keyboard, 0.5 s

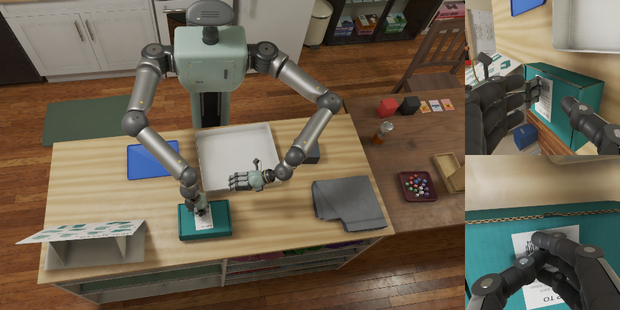R -79 1496 565, 14 99 2, 98 -14 14, 0, tips 0 -5 143, 23 -2 144, 0 7 147, -23 -2 144. L 73 1403 641, -82 57 -3, 57 82 2, 40, tips 0 29 145, 23 -28 146, 0 -28 147, -23 -27 146. Base. Camera 1584, 4 87 49, 100 -4 0

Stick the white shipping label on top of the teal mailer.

R> r25 s1 thumb 0 4 -3 index 0 -2 -1 middle 0 -3 -1 ring 0 -3 -1 L> f1 s1
